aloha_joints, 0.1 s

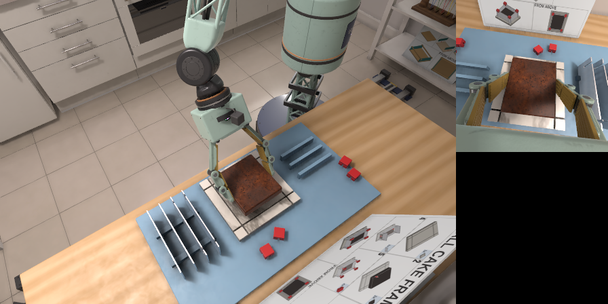R joints 98 53 101 68 35 50, 90 -868 75, 51 -24 -83, -46 -89 -2, 125. Torso joints 221. Base. Camera 273 -1250 793, -32 50 -81, 88 48 -5
[1.711, 0.922, 1.760, 1.183, 0.616, 0.864, 0.71, 0.221, 0.000, 0.000, 0.000]

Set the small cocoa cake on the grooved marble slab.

[1.711, 0.931, 1.773, 1.256, 0.596, 0.792, 0.71, 0.221, 0.000, 0.000, 0.000]
